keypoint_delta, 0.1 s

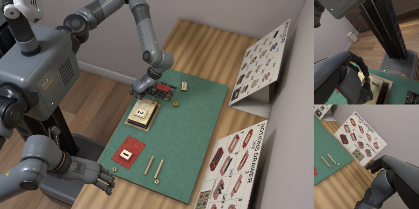R -198 900 368, 0 100 1, 99 0 -13, 96, tips 17 -13 122, 29 106 123, 6 107 125, -18 107 121. L -71 1109 858, 0 100 0, 87 0 49, 5, tips 17 -30 108, 25 -58 109, 6 -44 67, -13 -42 59. Base. Camera 1205, 0 81 59, 100 0 0

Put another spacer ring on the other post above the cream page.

R500500500t500500500 L503502506495499494503499499t500498499i500504498m500500501r500500500 B500500500
